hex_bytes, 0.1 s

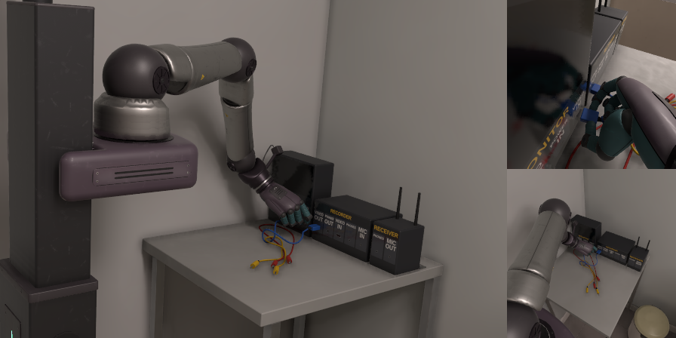R 157 525 1686, 38 87 32, 68 -3 -74, 7, tips 16 32 107, 20 61 109, 6 45 62, -10 43 56, -22 42 51. Base. Camera 556, 2 22 98, 100 -7 0

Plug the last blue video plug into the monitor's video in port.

800800800800800800FFF80681C7EB8067E77E6800800800800800800800800800800800800
